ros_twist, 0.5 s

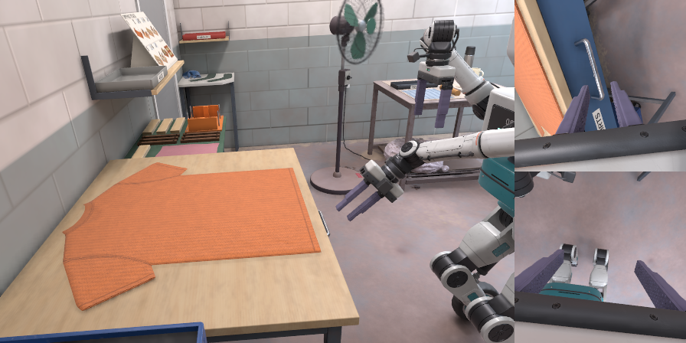R 362 -90 329, 0 0 -100, 0 -100 0, 128. L 664 68 98, 70 -5 -71, -70 12 -70, 39. Base. Camera 965 987 694, -4 -90 -43, -100 6 -5

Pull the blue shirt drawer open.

right_twist: {linear: {x: 0.000, y: 0.000, z: 0.000}, angular: {x: 0.00, y: 0.00, z: 0.00}}
right_gripper: {position: 0.128}
left_twist: {linear: {x: 0.022, y: -0.035, z: -0.031}, angular: {x: -0.09, y: -0.09, z: 0.21}}
left_gripper: {position: 0.038}
cmd_vel: {linear: {x: 0.000, y: 0.000}, angular: {z: 0.000}}
